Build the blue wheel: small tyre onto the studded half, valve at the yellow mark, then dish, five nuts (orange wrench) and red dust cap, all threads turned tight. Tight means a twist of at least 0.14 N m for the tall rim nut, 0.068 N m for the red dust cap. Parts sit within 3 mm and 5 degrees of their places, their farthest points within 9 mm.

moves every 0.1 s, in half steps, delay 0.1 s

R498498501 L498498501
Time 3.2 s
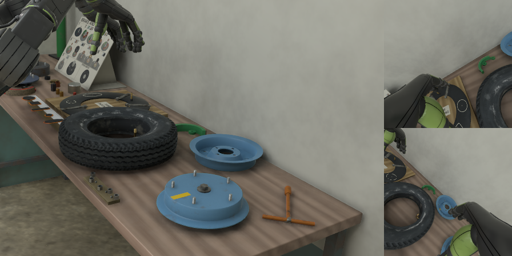C520 R453560554500600500575500566096t515488623i521606624m504606625r487607622l472604602e414552478 L437581646500600501426501433096t515512623i521394624m504394625r487393622l472396602e357553672

hold
R501500498501498502500
R506504492501496504500
R513510488502492506500e510520497
R518514484502490508500e509524495
R524520481503486510500e515534496
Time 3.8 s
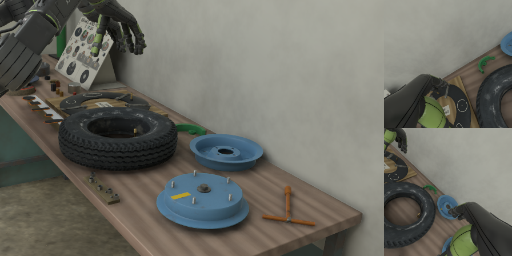C520 R455561552497600501572501569096t515488623i521606624m504606625r487607622l472604602e415555477 L437581646500600501426500433096t515512623i521394624m504394625r487393622l472396602e357553672

R528528480503482510500e522544498 L496498501
R532536481503476512500e525548501
R535544484506472513500e528552505
R536552488506468513500
R538558495508462512500
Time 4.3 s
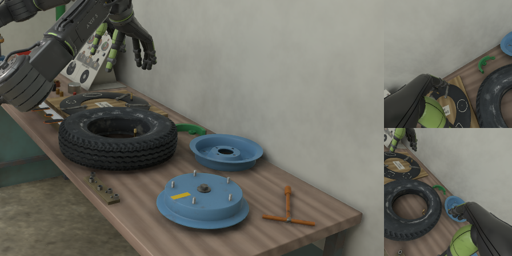C520 R463570547486599504558505582096t515488623i521606624m504606625r487607622l472604602e421566477 L437581646500600501426500433096t515512623i521394624m504394625r487393622l472396602e357553672

R537566506508458512500e545554527
R534570517509454510500e549554534
R531572529510450507500e550550544
R527572538512446505500e550544550 Le501498498
R524570547511444503500e549536557
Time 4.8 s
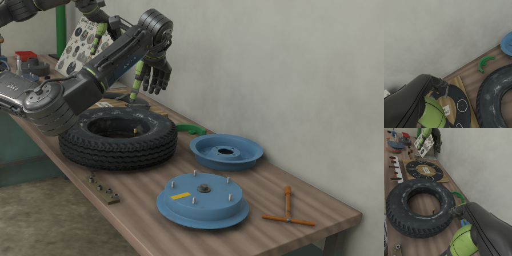C520 R473588549474596504520501598096t515488623i521606624m504606625r487607622l472604602e433580485 L437581646500600501426500433096t515512623i521394624m504394625r487393622l472396602e357553672

R520564557512442499500e551526564
R516560564512440497500e550516573
R510550566513442494500e546510576
R506542567512444492500e540500576
R505534563510444491500e534490578
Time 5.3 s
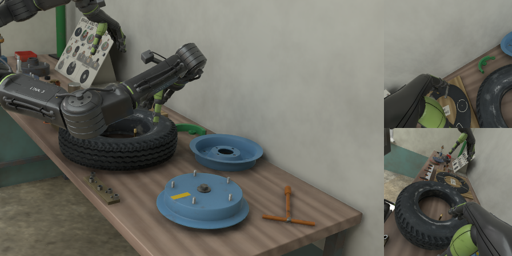C520 R479605565473596501467490594096t515488623i521606624m504606625r487607622l472604602e446587503 L437581646500600501426500433096t515512623i521394624m504394625r487393622l472396602e357553672

R507524560509446489500e530478579
R506516557509450487500e525476574
R506506550508456485500e518472570 Le501500498
R506498542506460486500e515468567
R506492536506462486500e508464558
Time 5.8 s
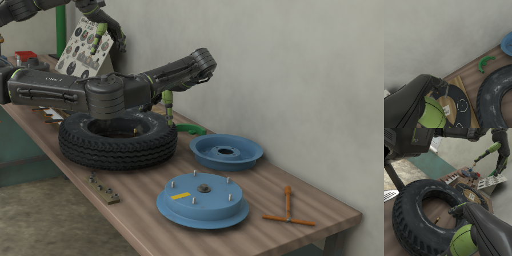C520 R482612580483599498427489567096t515488623i521606624m504606625r487607622l472604602e454581523 L437581646500600501426500433096t515512623i521394624m504394625r487393622l472396602e357552672

R507488531504466486500e506466557
R508484527504470486500e501468548
R506484521503476489500e499472540
R504482515502482491500e497472532
R503484512502486491500
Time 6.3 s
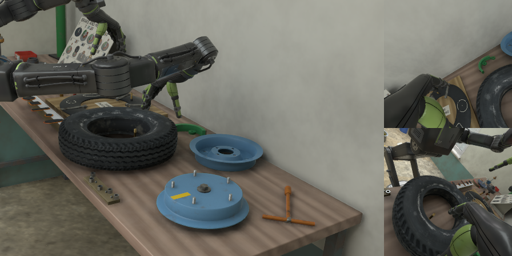C520 R485609588495600499410496542096t515488623i521606624m504606625r487607622l472604602e455573536 L437581646500600501426500433096t515512623i521394624m504394625r487393622l472396602e357552672

R502486508502490493500
R499492504501494496500
R498494501
hold
hold
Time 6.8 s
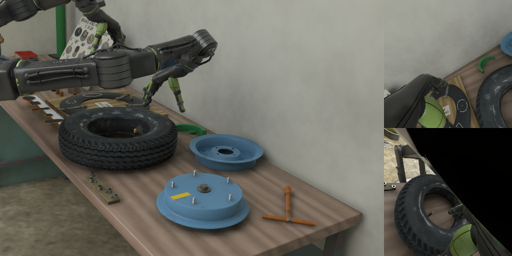C520 R486607590500600500406500535096t515488623i521606624m504606625r487607622l472604602e455569540 L437581646500600501426500433096t515512623i521394624m504394625r487393622l472396602e357552672

hold
hold
hold
R494496500
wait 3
R496504501 L487514485500514500500
R496510501 L479528471500530500500
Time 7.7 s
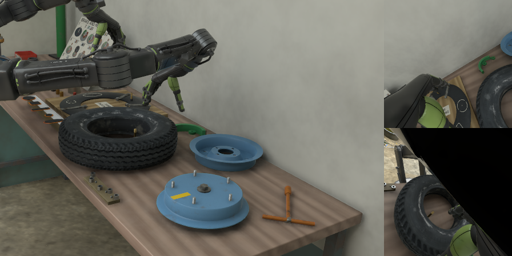C520 R486606590500600500406500535096t515488623i521606624m504606625r487607622l472604602e454569539 L437581646500600501426500433096t515512623i521394624m504394625r487393622l472396602e357552672

R496514501 L474536468500536500500
R496514501 L474536468500536500500
R496514499 L476534465498536501500
R496514499 L476534465498536501500
R498512501500498500500 L476536465500536500500
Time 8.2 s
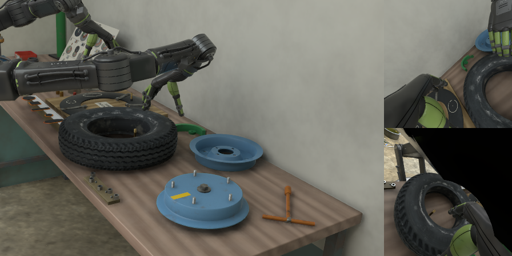C520 R486610590500600500406500535096t515488623i521606624m504606625r487607622l472604602e455571539 L432590637500600501409500459096t515512623i521394624m504394625r487393622l472396602e354559678

R498510501 L476536465500536500500
R496510501 L476534467498536501500
R496510501 L476534465498536501500
R496508499 L476536465500536500500
R498508499e498498499 L476536467500536500500
